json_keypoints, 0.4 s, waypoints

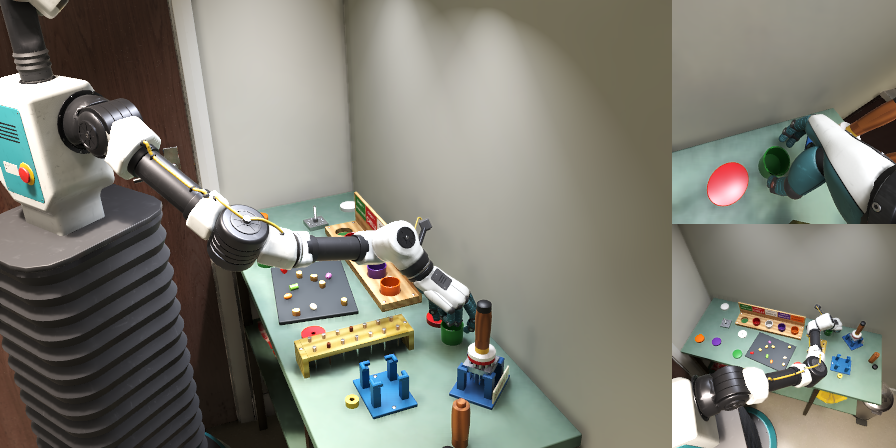R 326 -762 52, 18 2 -98, 9 -100 0, 54, tips 15 13 124, 24 82 126, 6 81 126, -10 40 66, -21 40 59. Base. Camera -712 -1261 873, 71 54 -46, 58 -81 -6
{"arm": {"points": [304.7, -764.6, 170.1, 322.6, -725.6, 52.1, 329.1, -799.3, 51.9], "thumb": [15.1, 12.5, 124.4], "index": [23.9, 81.7, 125.7], "middle": [5.8, 81.3, 125.9], "ring": [-10.1, 40.2, 65.8], "little": [-21.3, 39.5, 59.1]}, "base": [0.0, 0.0, 0.000]}

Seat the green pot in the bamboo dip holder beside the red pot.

{"arm": {"points": [307.3, -763.4, 152.6, 325.0, -731.6, 34.3, 330.1, -791.9, 34.4], "thumb": [15.0, 18.7, 124.4], "index": [23.9, 74.5, 125.7], "middle": [5.8, 72.0, 125.9], "ring": [-10.2, 40.2, 64.1], "little": [-21.6, 39.6, 58.2]}, "base": [0.0, 0.0, 0.001]}
